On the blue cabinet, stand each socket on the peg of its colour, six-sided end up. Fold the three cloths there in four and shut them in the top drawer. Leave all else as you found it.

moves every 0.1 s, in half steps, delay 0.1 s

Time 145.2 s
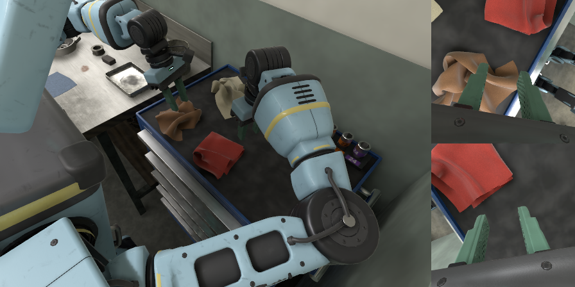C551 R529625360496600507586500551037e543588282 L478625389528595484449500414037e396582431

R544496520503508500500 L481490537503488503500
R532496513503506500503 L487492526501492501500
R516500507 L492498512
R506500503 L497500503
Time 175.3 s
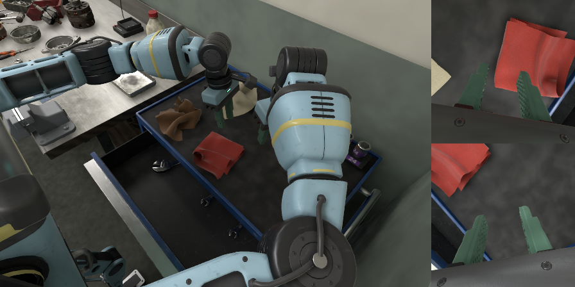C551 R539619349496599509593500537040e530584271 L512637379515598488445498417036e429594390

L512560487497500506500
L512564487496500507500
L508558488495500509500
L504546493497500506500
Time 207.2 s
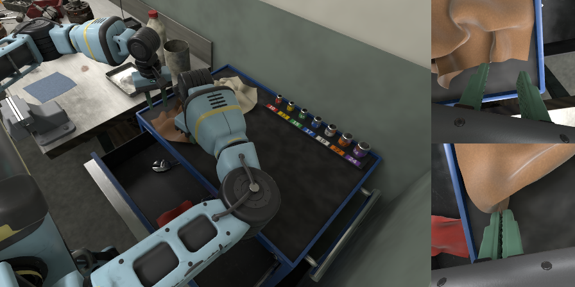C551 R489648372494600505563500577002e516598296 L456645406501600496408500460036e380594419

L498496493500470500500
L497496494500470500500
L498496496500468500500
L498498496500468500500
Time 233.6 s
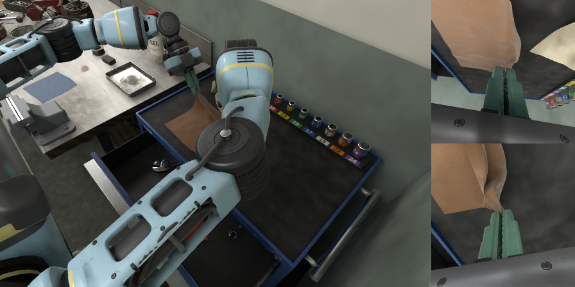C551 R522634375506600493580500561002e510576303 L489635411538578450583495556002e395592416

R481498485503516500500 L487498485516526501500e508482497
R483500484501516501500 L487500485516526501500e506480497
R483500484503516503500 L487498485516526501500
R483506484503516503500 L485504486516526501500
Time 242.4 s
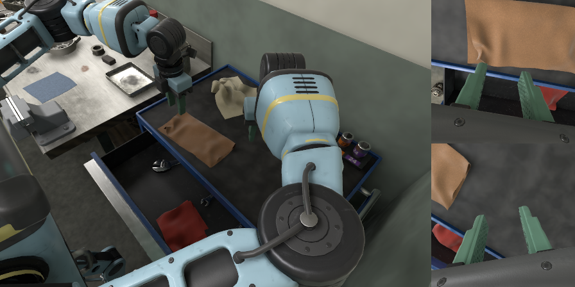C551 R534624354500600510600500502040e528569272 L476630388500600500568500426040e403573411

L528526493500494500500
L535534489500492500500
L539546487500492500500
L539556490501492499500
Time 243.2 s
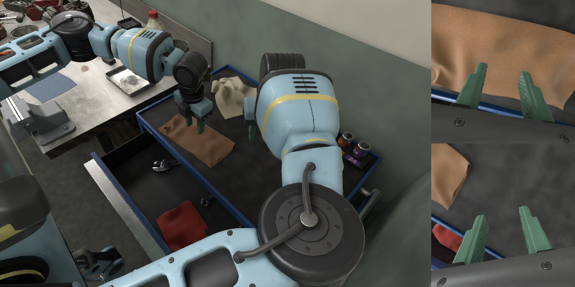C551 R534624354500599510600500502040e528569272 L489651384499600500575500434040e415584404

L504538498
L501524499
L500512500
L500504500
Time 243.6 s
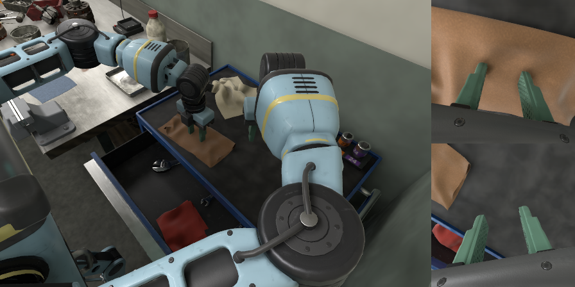C551 R534624354500600510600500502040e528569272 L489657384500600500575500434040e416588403

hold
hold
R500500500
L500504500500500500493
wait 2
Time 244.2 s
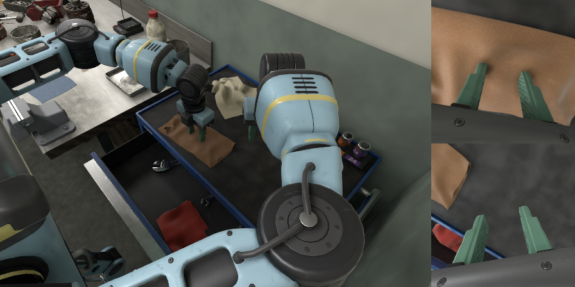C551 R534624354500600510600500502040e528569272 L489657384500600500575500434033e416588403

hold
L499502501500500500496
hold
hold
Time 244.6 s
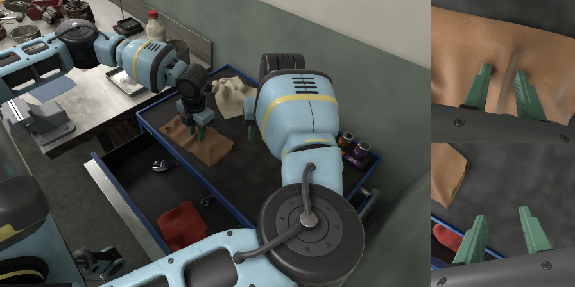C551 R534624354500600510600500502040e528569272 L489657384500600500575500434030e416588403

hold
L500502500500500500494
hold
hold
hold
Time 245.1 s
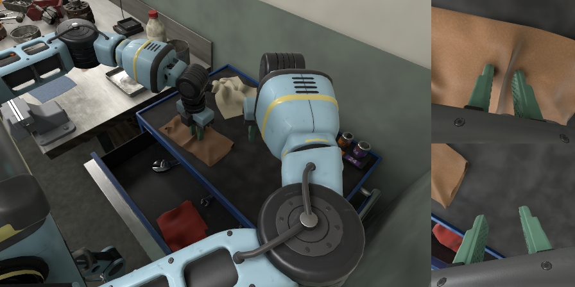C551 R534624354500600510600500502040e528569272 L489657384500600500575500434024e416588403

L500502500500500500495
hold
hold
hold
L499502501500500500495
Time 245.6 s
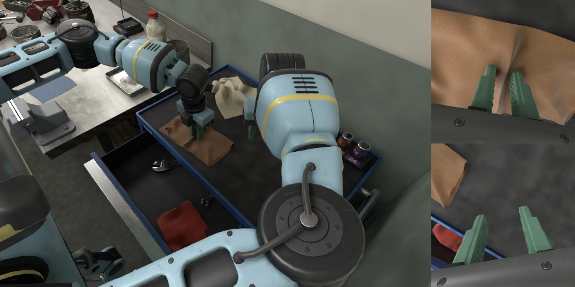C551 R534624354500600510600500502040e528569272 L489657384500600500575500434019e416588403

hold
hold
hold
L500502500500500500495
hold
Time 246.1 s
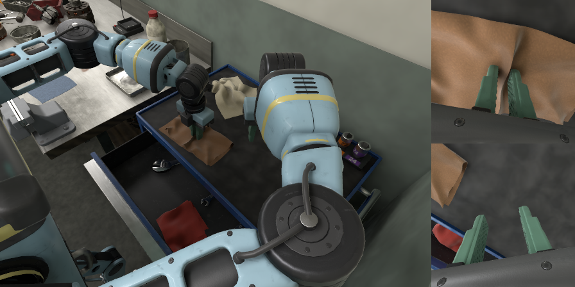C551 R534624354500600510600500502040e528569272 L489657384500600500575500434009e416588403

hold
hold
L500502500500500500497
hold
L499502501500500500505
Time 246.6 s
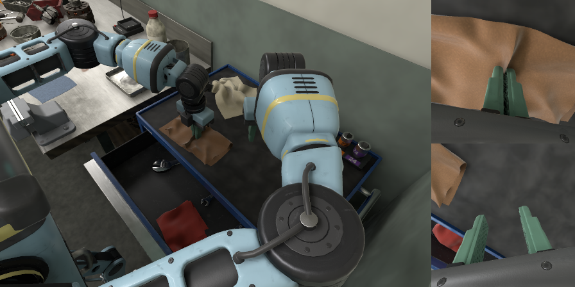C551 R534624354500600510600500502040e528569272 L489657384500600500575500434003e416588403

hold
L500502500500500500495
hold
hold
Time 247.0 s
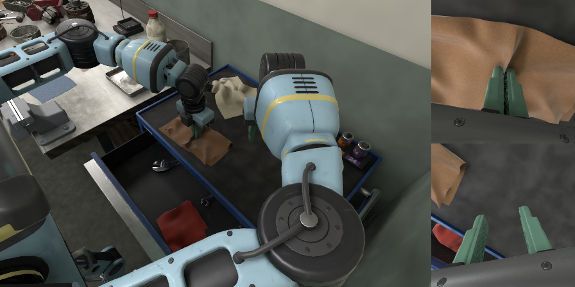C551 R534624354500600510600500502040e528569272 L489657384501600500575500434002e416588403

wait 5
L500502500499500501510
L500502500499500501506
hold
hold
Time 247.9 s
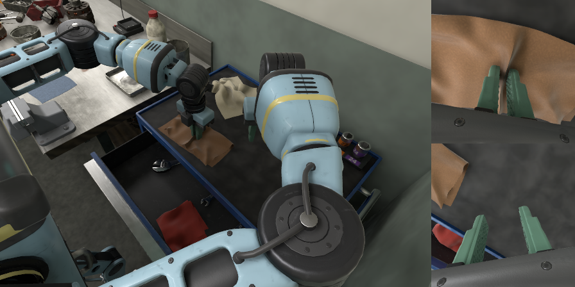C551 R534624354500600510600500502040e528569272 L489657384500600500575500434006e416588403

L499502501500500500506
L499504501
hold
hold
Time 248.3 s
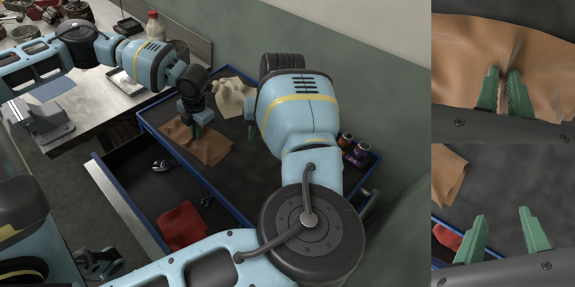C551 R534624354500599510600500502040e528569272 L489657384500600500575500434012e416588403

L500504500501500501507
hold
L500504500500500500500
hold
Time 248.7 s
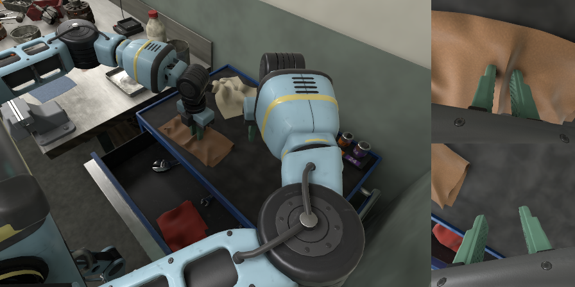C551 R534624354500600510600500502040e528569272 L489657384500600500575500434019e416588403

L497504500500500500506
hold
hold
L500504500
L500504500500500500507
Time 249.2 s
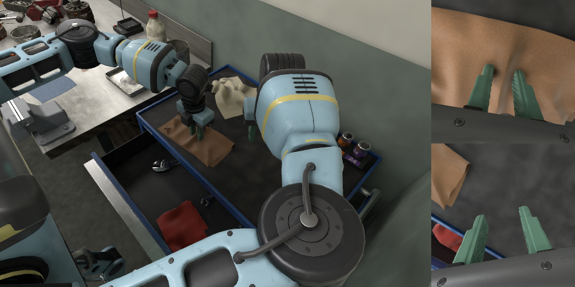C551 R534624354500600510600500502040e528569272 L489657384500600500575500434025e416588403

hold
hold
hold
L499504501500500500506
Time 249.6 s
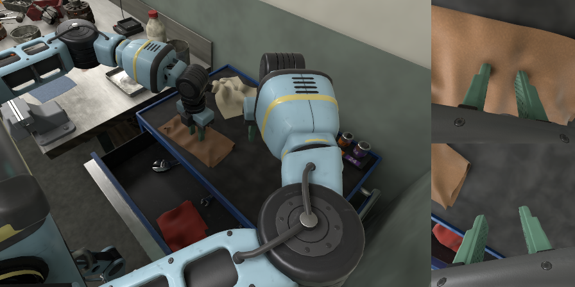C551 R534624354500600510600500502040e528569272 L489657384500600500575500434031e416588403

hold
hold
hold
L499504501499500501507
hold
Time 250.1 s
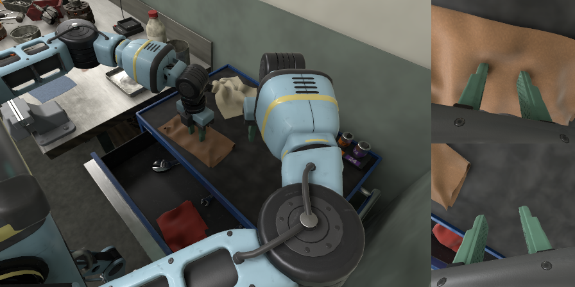C551 R534624354500600510600500502040e528569272 L489657384500600500575500434037e416588403

hold
hold
L500504500500500500507
hold
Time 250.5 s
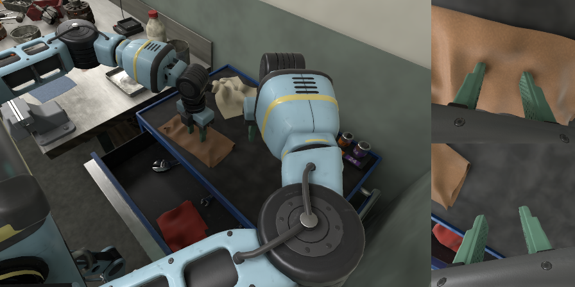C551 R534624354500600510600500502040e528569272 L489657384500600500575500434050e416588403

hold
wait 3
R510496495500498500500 L500494500
R519492488500496500500 L500484500500500500497
R532486481500496500500 L504472496
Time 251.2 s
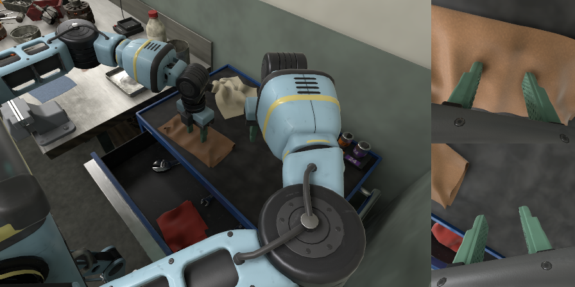C551 R536623352500600510600500504040e528569271 L489656384500600500575500434047e416587403

R542482473500494500500 L510468490501500501500
R549478469500492500500 L523470478
R553478467500490500500 L536476465503502503495
R549480469500488500500e502492480 L545482458e549488453
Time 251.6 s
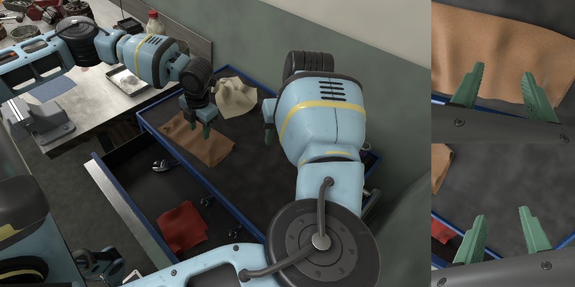C551 R545619347499600510600500509040e529569267 L493650380499600500575501434042e419585401

R540482472500488500500 L552490453503502503500e553492443
R528486479500492500500 L554504452503502503500e556504435
R518492487500494500500 L552520450503502503500
R511492491 L543526460501502501500
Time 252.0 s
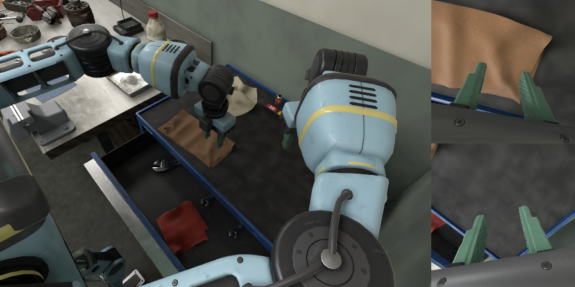C551 R553615341498599510599500517040e530568263 L506650369497600503574504433042e433585385

R510496493 L529528472501502501500
R505496494 L515526487
R504496496 L504522496
L500518500
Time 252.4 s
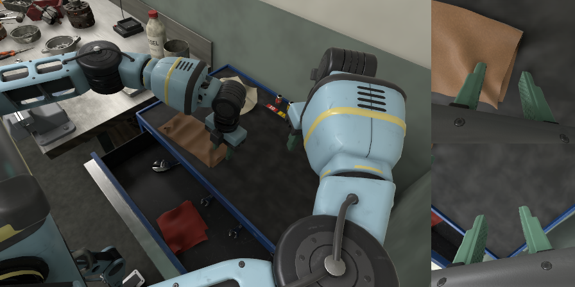C551 R555614340498599510599500517040e530567262 L510655365496600504573506432042e437588378

R501500499 L500514500
L500508500
L500506500
hold
